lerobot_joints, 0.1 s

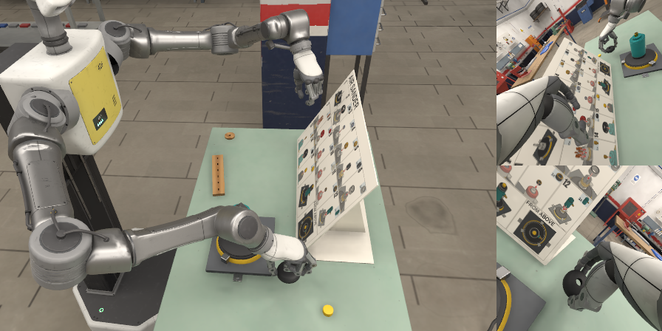R joints 54 70 -69 101 50 -43 50, 717 -362 73, 4 0 -100, 98 17 4, 52, tips 13 15 134, 26 82 136, 7 83 135, -11 46 61. L joints 66 44 -37 92 79 -79 -5, 731 138 254, 0 0 -100, -54 84 0, 15, tips 16 -29 122, 18 -72 124, 7 -47 80, -11 -44 71. Torso joints 776. Base. Camera 729 -917 910, -13 74 -66, 99 14 -4
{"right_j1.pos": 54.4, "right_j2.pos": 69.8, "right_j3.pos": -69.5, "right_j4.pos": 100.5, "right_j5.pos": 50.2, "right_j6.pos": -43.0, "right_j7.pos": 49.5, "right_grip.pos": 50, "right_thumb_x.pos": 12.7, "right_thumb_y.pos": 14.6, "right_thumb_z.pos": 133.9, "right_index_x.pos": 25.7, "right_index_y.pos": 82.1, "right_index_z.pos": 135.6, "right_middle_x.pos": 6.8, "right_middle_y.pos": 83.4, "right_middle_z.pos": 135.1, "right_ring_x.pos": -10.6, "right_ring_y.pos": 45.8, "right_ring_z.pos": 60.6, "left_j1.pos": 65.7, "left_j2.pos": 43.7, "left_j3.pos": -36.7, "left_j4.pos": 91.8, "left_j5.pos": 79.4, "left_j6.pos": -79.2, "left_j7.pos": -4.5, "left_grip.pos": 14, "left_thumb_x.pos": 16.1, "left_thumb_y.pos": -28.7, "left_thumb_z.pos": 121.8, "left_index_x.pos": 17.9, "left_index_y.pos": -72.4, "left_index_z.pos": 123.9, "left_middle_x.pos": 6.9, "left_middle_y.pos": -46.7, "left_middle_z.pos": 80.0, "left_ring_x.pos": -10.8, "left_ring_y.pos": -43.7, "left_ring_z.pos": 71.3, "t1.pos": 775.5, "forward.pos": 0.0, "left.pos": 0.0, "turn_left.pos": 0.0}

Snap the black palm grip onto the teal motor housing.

{"right_j1.pos": 56.0, "right_j2.pos": 73.3, "right_j3.pos": -67.8, "right_j4.pos": 109.1, "right_j5.pos": 50.6, "right_j6.pos": -48.5, "right_j7.pos": 53.3, "right_grip.pos": 36, "right_thumb_x.pos": 13.7, "right_thumb_y.pos": 33.5, "right_thumb_z.pos": 130.9, "right_index_x.pos": 24.7, "right_index_y.pos": 73.3, "right_index_z.pos": 134.4, "right_middle_x.pos": 6.7, "right_middle_y.pos": 74.6, "right_middle_z.pos": 133.1, "right_ring_x.pos": -10.6, "right_ring_y.pos": 46.2, "right_ring_z.pos": 60.2, "left_j1.pos": 65.7, "left_j2.pos": 43.6, "left_j3.pos": -36.7, "left_j4.pos": 91.7, "left_j5.pos": 79.4, "left_j6.pos": -79.2, "left_j7.pos": -4.6, "left_grip.pos": 14, "left_thumb_x.pos": 16.2, "left_thumb_y.pos": -28.6, "left_thumb_z.pos": 121.8, "left_index_x.pos": 17.9, "left_index_y.pos": -72.4, "left_index_z.pos": 123.9, "left_middle_x.pos": 6.9, "left_middle_y.pos": -46.8, "left_middle_z.pos": 80.2, "left_ring_x.pos": -10.9, "left_ring_y.pos": -43.9, "left_ring_z.pos": 71.0, "t1.pos": 775.5, "forward.pos": 0.0, "left.pos": 0.0, "turn_left.pos": 0.0}
